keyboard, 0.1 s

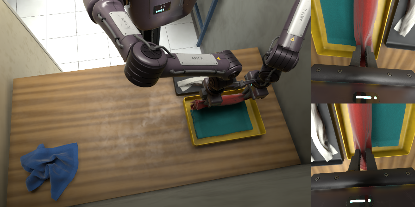R 250 868 318, 0 100 -3, 17 -3 -99, 12. L 433 869 351, 0 100 -3, -17 3 98, 10. Base. Camera 1012, 3 94 33, 100 -3 0

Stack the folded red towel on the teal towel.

R> d1 f8 s4 k2 l1 x4 L> d1 f7 s4 k1 x2
